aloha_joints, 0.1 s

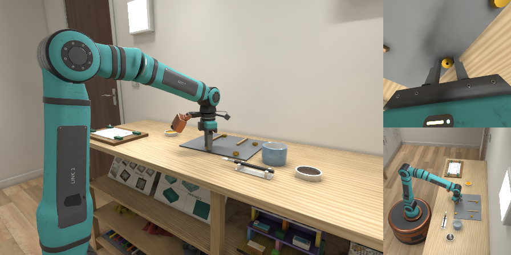R joints -9 2 107 0 70 -147, 660 91 866, 0 0 -100, -41 -91 0, 32. Base. Camera 36 -621 1180, 58 78 -23, 80 -60 -2
[-0.151, 0.043, 1.868, -0.001, 1.227, -2.569, 0.29, 0.000, 0.000, 0.000]

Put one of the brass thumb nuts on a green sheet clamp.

[-0.152, 0.043, 1.868, -0.001, 1.228, -2.569, 0.00, 0.000, 0.000, 0.000]
